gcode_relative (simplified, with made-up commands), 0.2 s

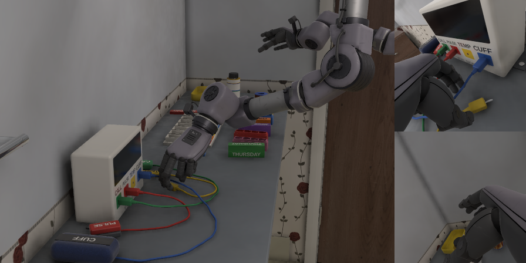R 521 -226 261, 87 27 -41, 39 -89 23, 96, tips 15 -12 123, 26 105 124, 5 106 125, -16 106 122, -40 102 103. L 338 496 33, 18 5 -98, -1 -100 -5, 43, tips 15 -18 124, 23 -76 125, 5 -76 125, -11 -40 66, -27 -37 59. Base. Camera -430 1417 541, 58 -76 -31, -80 -60 -1

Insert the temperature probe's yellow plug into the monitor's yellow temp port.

T2 G91 G1 X3.8 Y-0.8 Z-9.7 A-0.3 B0.5 C0.2 S43.0
